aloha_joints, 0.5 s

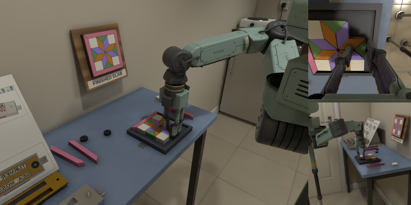R joints 59 110 -81 137 -70 81 151, 539 73 47, 1 0 -100, -96 -28 -1, 31. Torso joints 549. Base. Camera 71 487 486, 71 -51 -48, -58 -82 2
[1.030, 1.922, -1.418, 2.386, -1.224, 1.415, 2.640, 0.26, 0.549, 0.000, 0.000, 0.000]

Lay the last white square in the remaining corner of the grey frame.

[1.042, 1.909, -1.403, 2.324, -1.209, 1.462, 2.480, 0.39, 0.549, 0.000, 0.000, 0.000]
